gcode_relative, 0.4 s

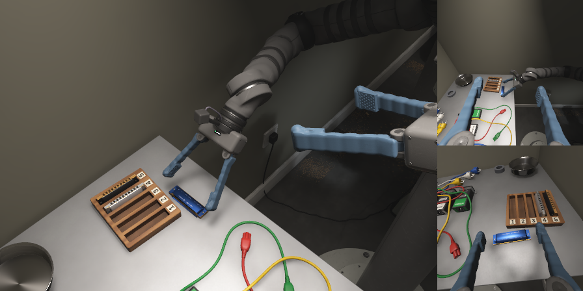R 612 -15 52, 56 52 -64, 68 -73 0, 118. L 404 144 415, 60 -67 -44, -78 -61 -13, 124. Camera 581 521 805, -4 -66 -75, -100 7 -1

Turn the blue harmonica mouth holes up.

T1 G91 G1 X0.1 Y0.2 Z-4.2 A0.0 B0.0 C0.0 S113.9
T2 G91 G1 X0.0 Y0.1 Z0.0
